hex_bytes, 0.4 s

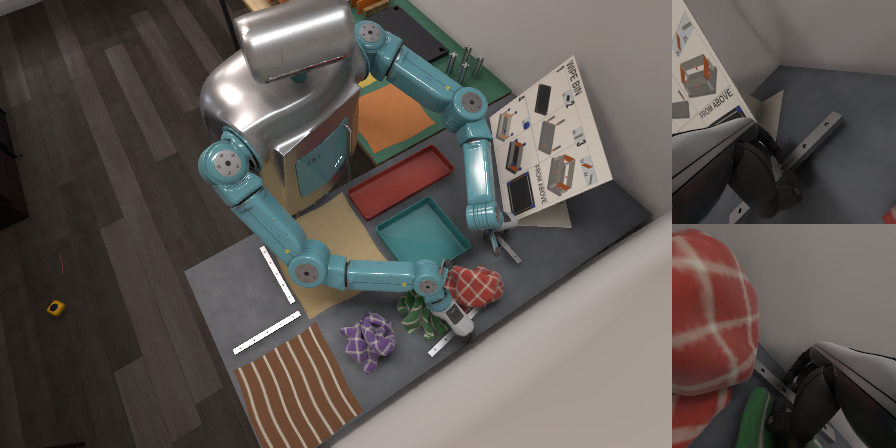R 272 1021 175, 10 99 -11, 64 -15 -75, 12, tips 17 28 106, 17 66 108, 6 43 74. L 423 1009 444, 0 100 0, -89 0 -45, 5, tips 18 -31 106, 18 -57 107, 6 -45 63. Base. Camera 1781, -4 90 44, 100 5 0

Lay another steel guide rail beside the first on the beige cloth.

7FD7D881791A8027F6E0880A80D7FC8067F4800800800800800800800800800800FFF800800800800800800800800800800800800
